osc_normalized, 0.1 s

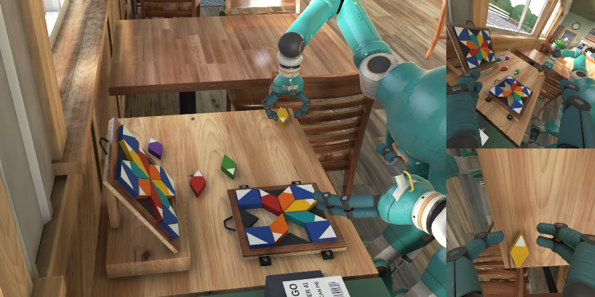R 311 -366 44, 0 1 -100, 98 -22 -1, 48, tips 0 -33 130, 12 32 131, -12 32 131. L 490 251 298, 20 -96 -21, -90 -26 35, 126, tips 0 75 145, 12 -74 147, -12 -74 147. Base. Camera 925 829 801, -27 -79 -55, -95 32 1

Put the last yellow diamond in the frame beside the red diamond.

[-0.035, -0.111, -0.012, -0.005, -0.002, 0.117, 0.24, 0.000, 0.000, 0.000, 0.000, 0.000, 0.000, 0.000, 0.000, 0.000, 0.000, 0.000, 0.000, 0.000, 0.000, 0.000, -1.00, 0.000, 0.000, 0.000, 0.000, 0.000, 0.000, 0.000, 0.000, 0.000, 0.000, 0.000, 0.000]
